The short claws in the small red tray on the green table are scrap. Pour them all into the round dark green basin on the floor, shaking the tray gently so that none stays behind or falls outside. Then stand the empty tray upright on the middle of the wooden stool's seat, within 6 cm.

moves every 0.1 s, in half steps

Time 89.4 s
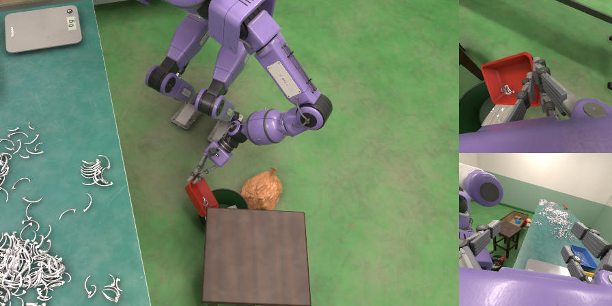C558 R398695533537507407407497463128e390765629 L492880457436559451426469559006e588782468

L536494510496510533500
L540492507496508535500e509496508
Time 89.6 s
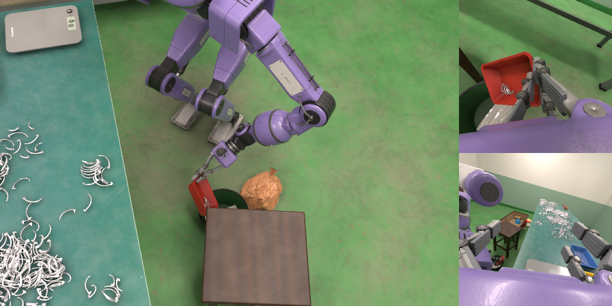C558 R398695533537507407407497463128e390765629 L496879458429552453431462562006e590781471

L539492505498506534500
L536492501498504534500
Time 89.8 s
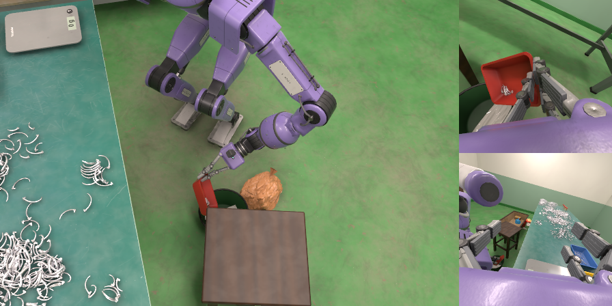C558 R398695533537507407407497463128e390765629 L501878459419538455441452565006e590781470

L532492503499502532500
L520492502500500527500
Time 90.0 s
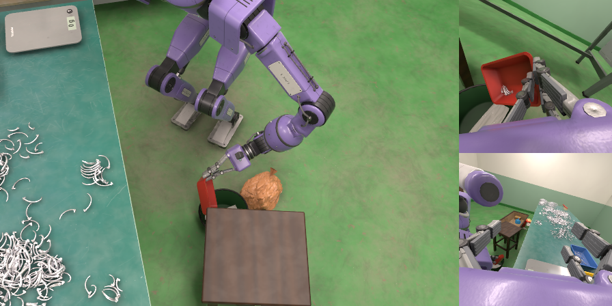C558 R398695533537507407407497463128e390765629 L505877459415528456448445566006e589783472

L515494500499498523500
L530496501500498521500
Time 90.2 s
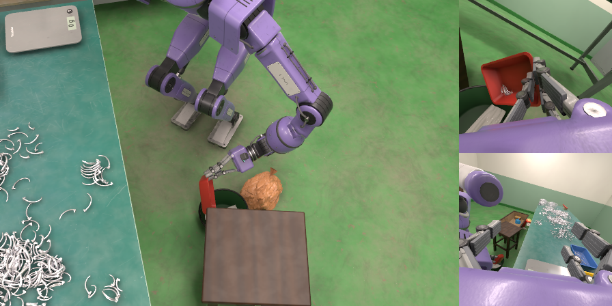C558 R398695533537507407407497463128e390765629 L507877459413520456453440565006e588786473

L549498502500500519500
L527498500500500519500
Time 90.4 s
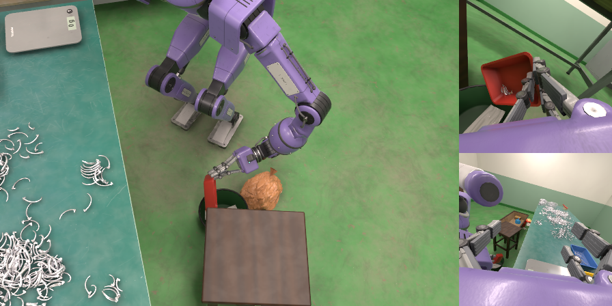C558 R398695533537507407407497463128e390765629 L512876460411513456458437565006e588787475

L498498501499498517500
L513500500498498515500
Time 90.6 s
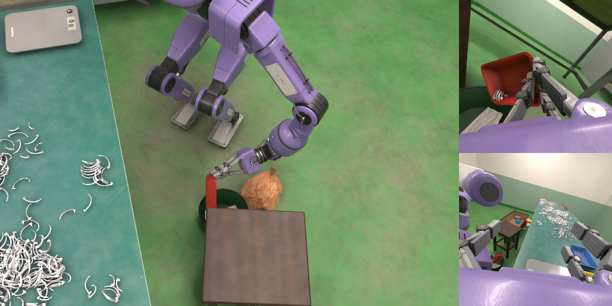C558 R398695533537507407407497463128e390765629 L512876460411507456462434565006e586790476

L538500501498500513500
L521502502500500513500
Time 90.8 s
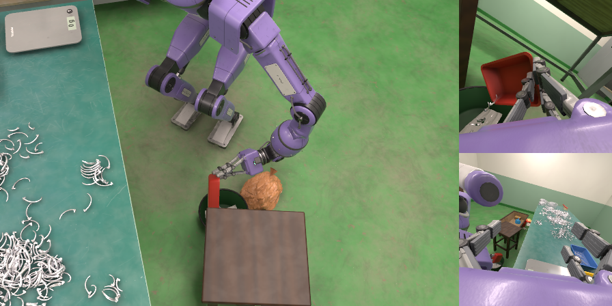C558 R398695533537507407407497463128e390765629 L517876460410502456466433566006e585792478

L494502500500498515500
L508502500498498515500
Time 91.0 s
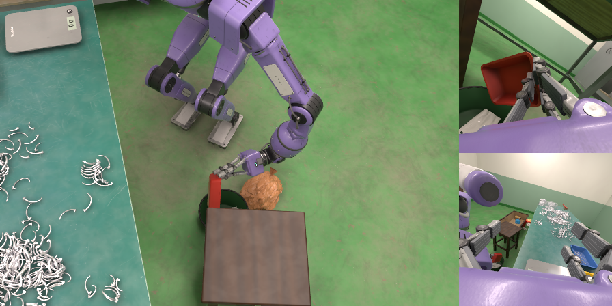C558 R398695533537507407407497463128e390765629 L516876460411497455470431565006e583795480

L537500499498500513500
L519502500499500511500
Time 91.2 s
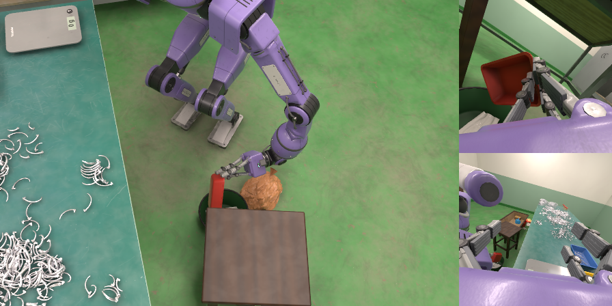C558 R398695533537507407407497463128e390765629 L520876460411492456474430566006e581797482

L487502500500500508500
L504502499500498508500
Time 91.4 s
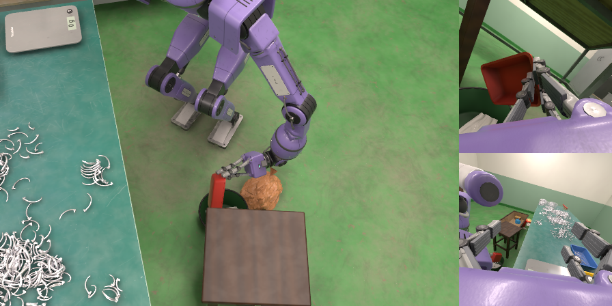C558 R398695533537507407407497463128e390765629 L519877460411489455476429566006e579799483

L534502500499500509500
L521500502
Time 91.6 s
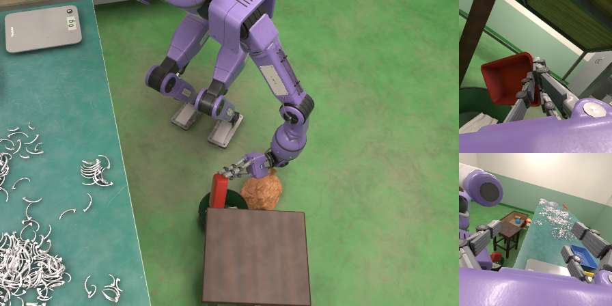C558 R398695533537507407407497463128e390765629 L523877460411486456478428566006e577801485

L492500500
L487500498
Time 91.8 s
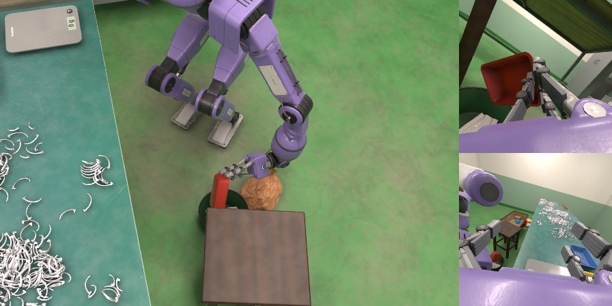C558 R398695533537507407407497463128e390765629 L523877460412485456479428566006e577802485

hold
hold
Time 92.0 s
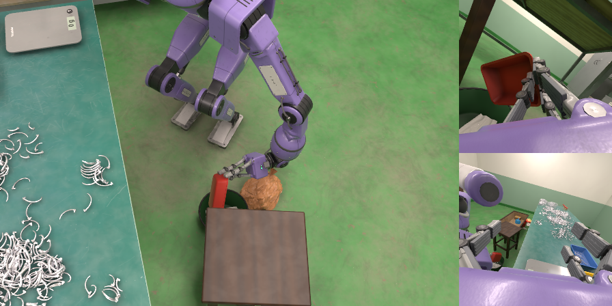C558 R398695533537507407407497463128e390765629 L522877460412485455479428566006e577802485

hold
L492490500500502500500
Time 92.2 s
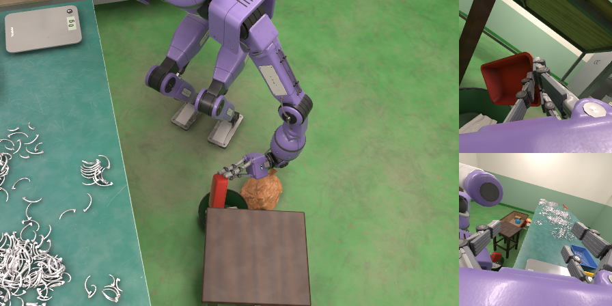C558 R398695533537507407407497463128e390765629 L522877460412485456479428566006e577802485

L483476499497506497500
L472460498495512491500
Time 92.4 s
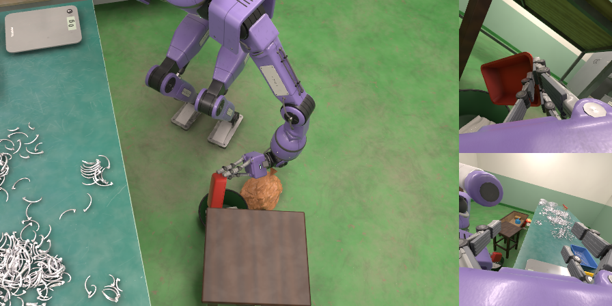C558 R398695533537507407407497463128e390765629 L520874460411486457479429567006e579799483

L460444500495518489500
L451428498491520486500
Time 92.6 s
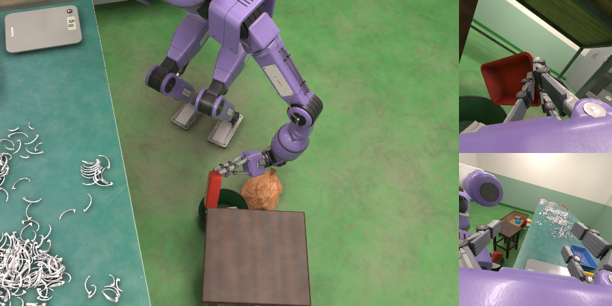C558 R398695533537507407407497463128e390765629 L516869460408490463480431569006e584792476

L446416496489522485500
L445410492488524483500
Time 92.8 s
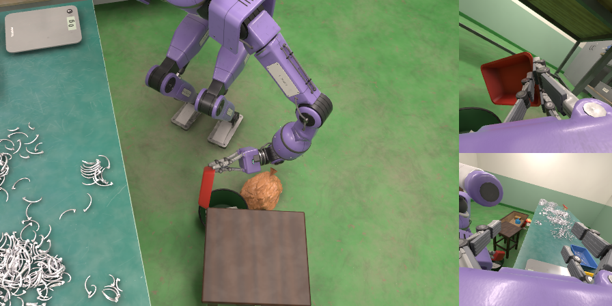C558 R398695533537507407407497463128e390765629 L510860459405495470481435573006e588781468

L445410486488522481500e517398428
L447412479488520481500
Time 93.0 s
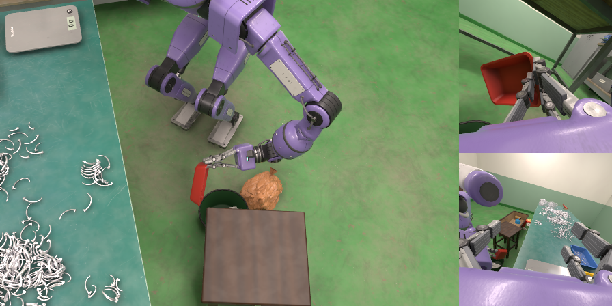C558 R398695533537507407407497463128e390765629 L503850458402501478482440577006e591770460

L451414471488518481500
L453414462488516481500
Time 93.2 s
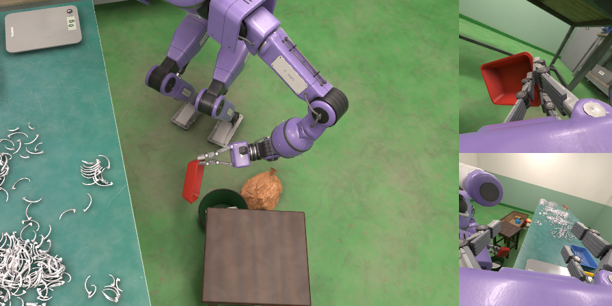C558 R398695533537507407407497463128e390765629 L498840455402508484482444581006e592758454

L455416455487514479500
L457418450485512479500
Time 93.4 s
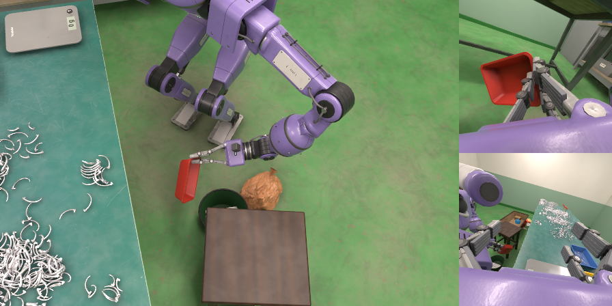C558 R398695533537507407407497463128e390765629 L494833451402514488482448584006e592746450

L461418447485510479500
L466420444486508475500
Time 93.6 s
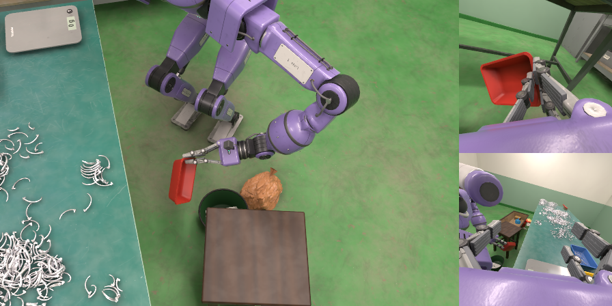C558 R398695533537507407407497463128e390765629 L488822444403524492482456588006e592735448

L469422441485506473500
L477424438485502473500
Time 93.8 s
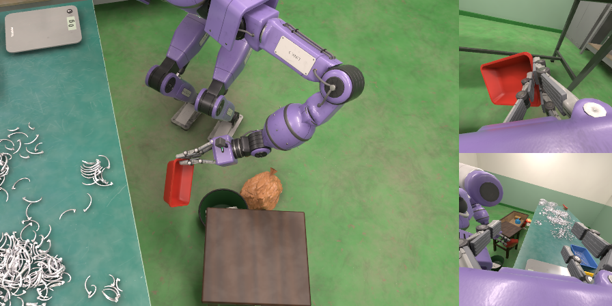C558 R398695533537507407407497463128e390765629 L485813437406534492479463591006e591723448

L482428436485500473500
L491436436485498471500
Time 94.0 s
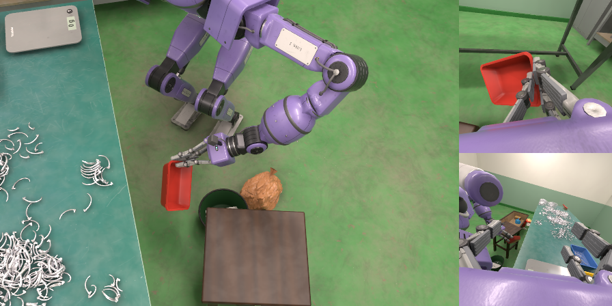C558 R398695533537507407407497463128e390765629 L483807432410542491476469592006e591713449

L501446437484494469500
L515458439486490469500
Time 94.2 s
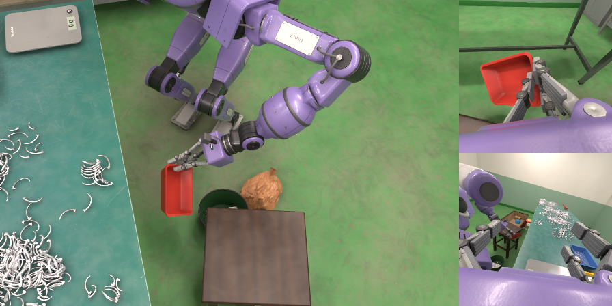C558 R398695533537507407407497463128e390765629 L483799423417554486470480593006e590706451

L526472442491488469500e507466521
L536484447493486471500e508484520
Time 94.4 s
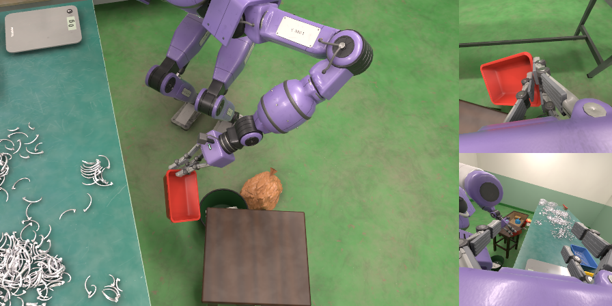C558 R398695533537507407407497463128e390765629 L485796417425563480464487593006e591702453

L547494448492484469500e507484517
L556502445494482468500e503486510
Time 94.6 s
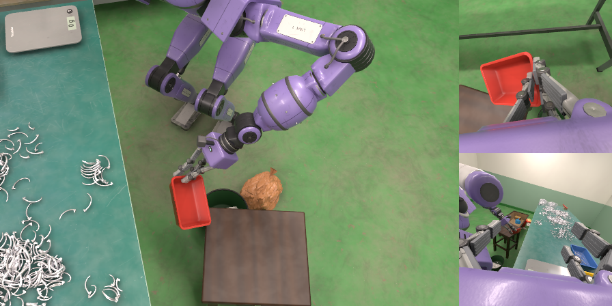C558 R398695533537507407407497463128e390765629 L489795413432569475459492591006e592700455

L560508450497482470500
L563512453497482470500
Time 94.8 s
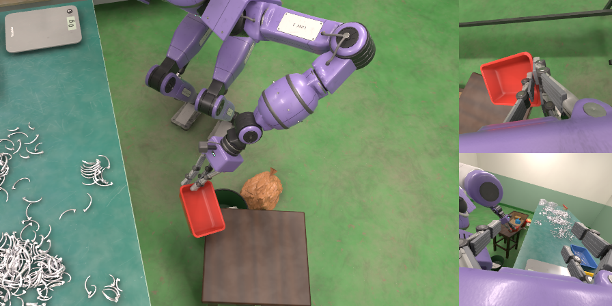C558 R398695533537507407407497463128e390765629 L497796405446578469451501587006e592699456

L567516454497480470500
L569518453497480470500
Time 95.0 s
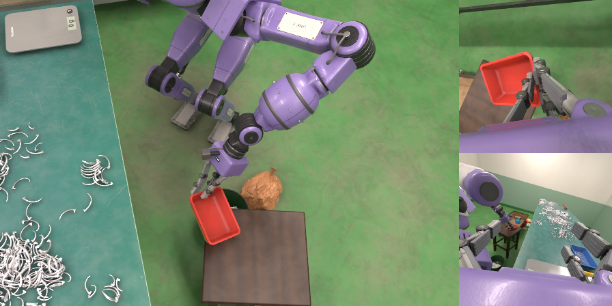C558 R398695533537507407407497463128e390765629 L504798400458583464445508583006e592699456

L572522455499478471500
L570526455499478471500
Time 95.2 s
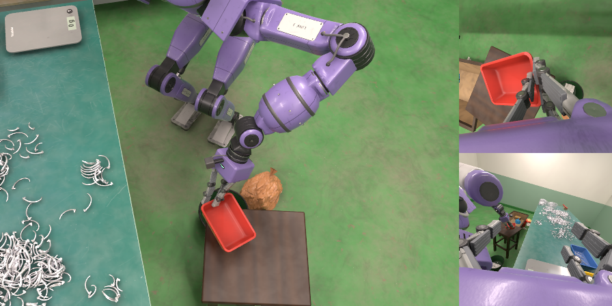C558 R398695533537507407407497463128e390765629 L512800395470587461440514578006e591700455

L569530453497478471500
L564536455497480471500
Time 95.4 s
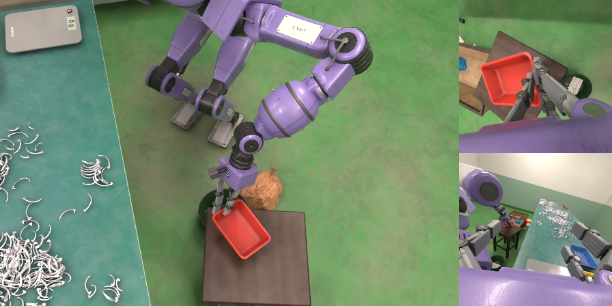C558 R398695533537507407407497463128e390765629 L520804390484590459435522573006e591703453

L554542458499482475500
L539546465498484482500
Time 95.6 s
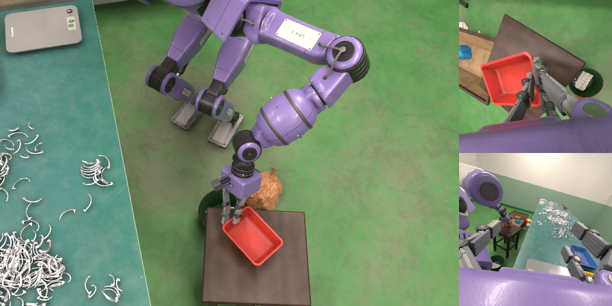C558 R398695533537507407407497463128e390765629 L525807386493590458433527569006e590707449

L525550473498488486500
L514546485
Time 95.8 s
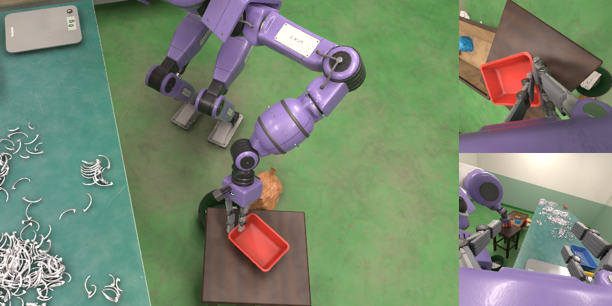C558 R398695533537507407407497463128e390765629 L529812382501590457431531565006e588713446

L505540494499498496500
L500530500
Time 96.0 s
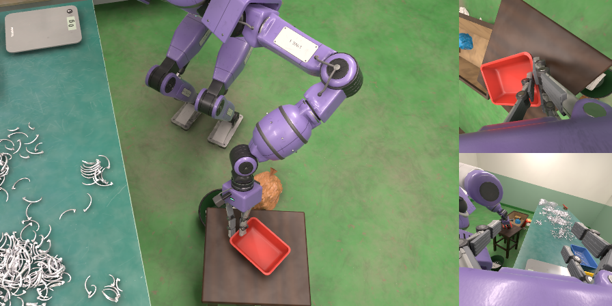C558 R398695533537507407407497463128e390765629 L530818381504590457431533564006e588716445

L499522503
L501514502
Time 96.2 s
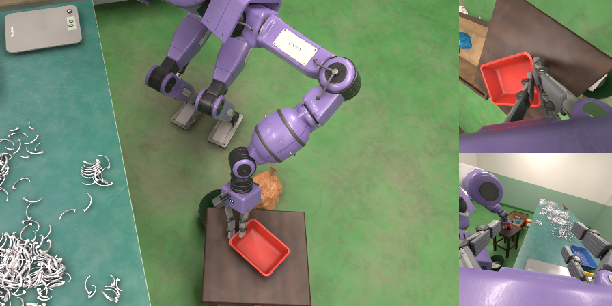C558 R398695533537507407407497463128e390765629 L530821381504590457431534564006e587718444

L500508500
hold
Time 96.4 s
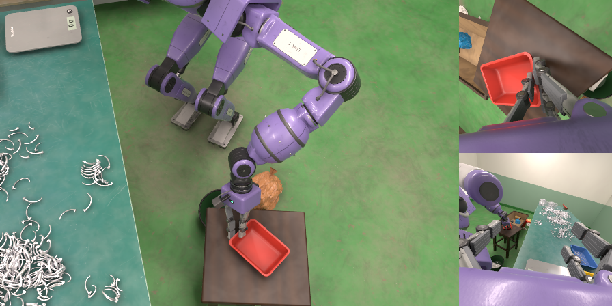C558 R398695533537507407407497463128e390765629 L530821381505590457431534564006e587718444

hold
L500506500500502500528
